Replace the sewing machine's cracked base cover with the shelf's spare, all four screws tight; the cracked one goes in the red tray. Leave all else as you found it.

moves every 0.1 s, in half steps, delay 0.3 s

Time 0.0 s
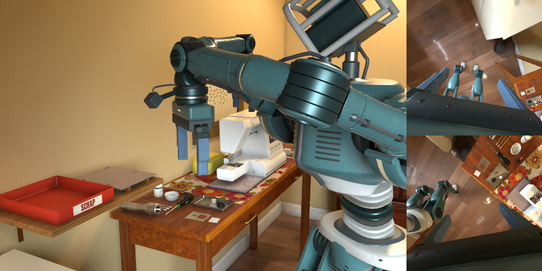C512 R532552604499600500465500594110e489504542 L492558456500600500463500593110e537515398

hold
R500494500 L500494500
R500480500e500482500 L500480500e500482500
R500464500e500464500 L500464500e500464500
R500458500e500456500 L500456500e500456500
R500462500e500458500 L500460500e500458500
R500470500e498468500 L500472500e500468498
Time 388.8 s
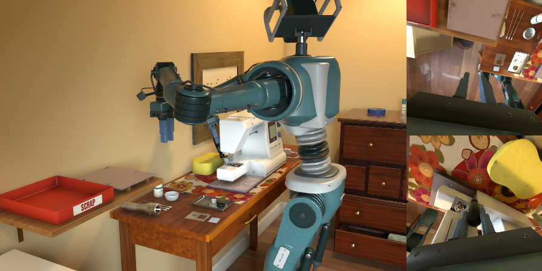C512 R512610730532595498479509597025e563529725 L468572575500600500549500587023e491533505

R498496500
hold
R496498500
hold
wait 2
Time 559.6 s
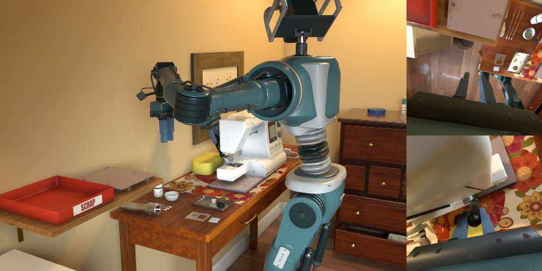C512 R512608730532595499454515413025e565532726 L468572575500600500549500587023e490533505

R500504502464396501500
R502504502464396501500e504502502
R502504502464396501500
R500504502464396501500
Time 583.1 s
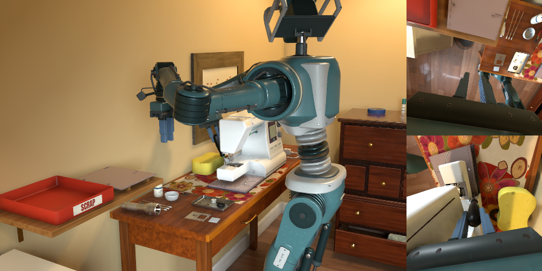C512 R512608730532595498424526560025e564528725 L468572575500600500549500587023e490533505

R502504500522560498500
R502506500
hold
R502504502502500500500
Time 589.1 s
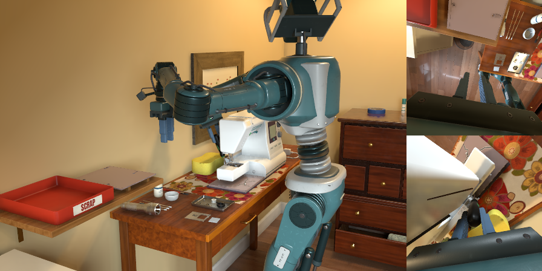C512 R512608730531595498407530481025e565530726 L468572575500600500549500587023e490533505

R500498500536604497500e493486495
R500500500536604497500
R500498502538604499500
R500500502534596499500
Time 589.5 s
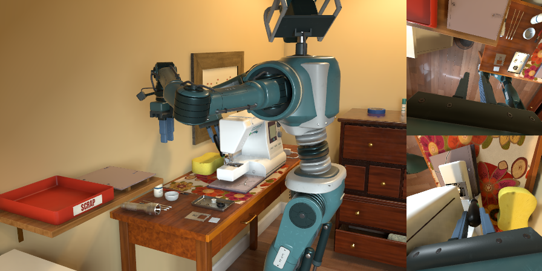C512 R512608730532595498424527560025e564528725 L468572575500600500549500587023e490534505

R502502502522560498500
R502506500
R502506500
hold
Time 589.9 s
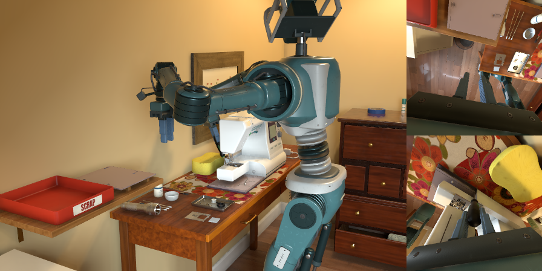C512 R512608730531595498478509597025e564527725 L468572575500600500549500587023e490534505

R502504502500500500500
hold
R502504502498492500500
R502504500486456499500
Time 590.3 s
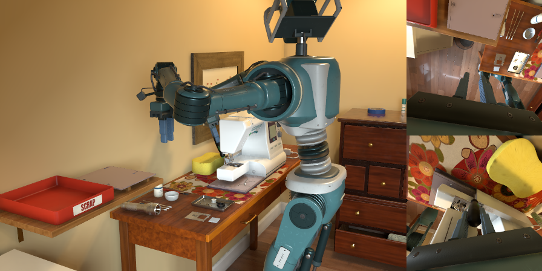C512 R512608730532595498479509597025e563527725 L468572575500600500549500587023e490534505

R500504500472416501500
R500504500466398501500
R502504500464394501500
R502504500464394501500
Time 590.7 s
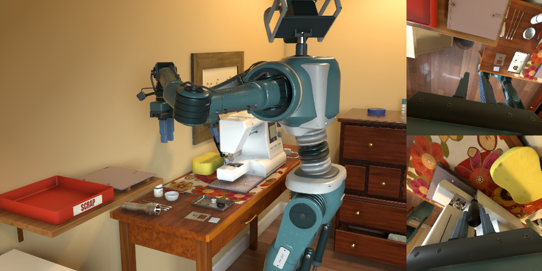C512 R512608730532595499450518585025e564528725 L468572575500600500549500587023e490534505

R502504500464394501500
R502504502462394501500
R502504502462394501500e504504502
R502504502464396503500
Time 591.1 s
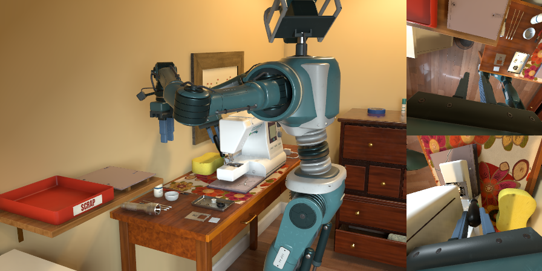C512 R512608730532595499407532518025e564530725 L468572575500600500549500587023e490534505

R502504500464396503500
R502504500464394501500
R500504500464394501500
R502504502462394501500
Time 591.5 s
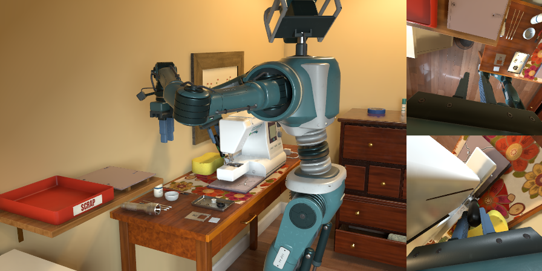C512 R512608730532595499424525440025e565531726 L468572575500600500549500587023e490534505

R502504502462394501500
R502504502464394501500
R502504500464394501500e504502502
R502504502462394501500
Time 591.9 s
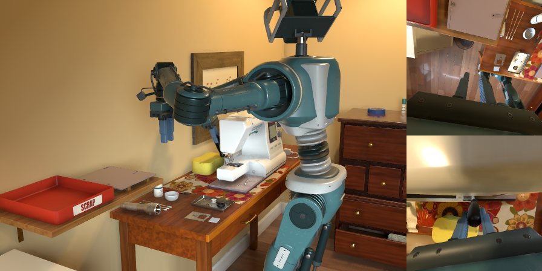C512 R512608730532595499490502400025e565533726 L468572575500600500549500587023e490534505

R500504502462396501500
R500504502464396501500
R500504500464394501500
R500504500464394503500
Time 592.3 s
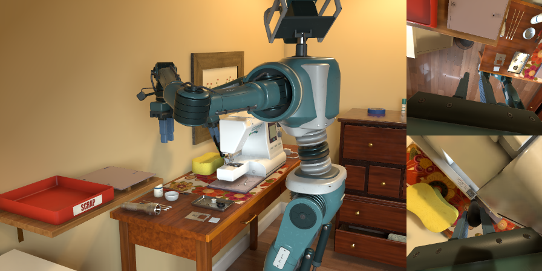C512 R512608730532595499556480419025e566533726 L468572575500600500549500587023e490534505

R500504500464396503500e504500502
R500504500464396501500
R500504500462394501500
R500504502462394501500
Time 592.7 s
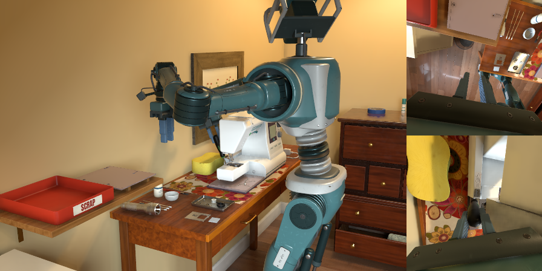C512 R512608730532595499595468499025e566535726 L468572575500600500549500587023e490534505

R500504500462396503500
R500504500464396503500
R500504500466402503500
R500500500478438502500
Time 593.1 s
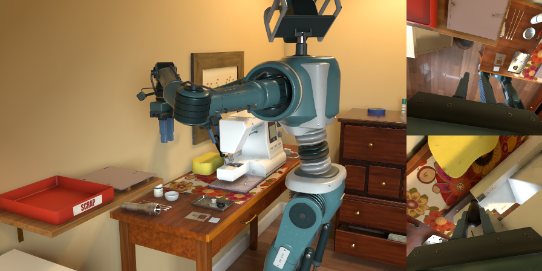C512 R512608730532595498565479573025e566536726 L468572575500600500549500587023e490534505

R500496500494484501500
R500496500514538501500
R500496500528582499500e498488500
R500498502534600499500
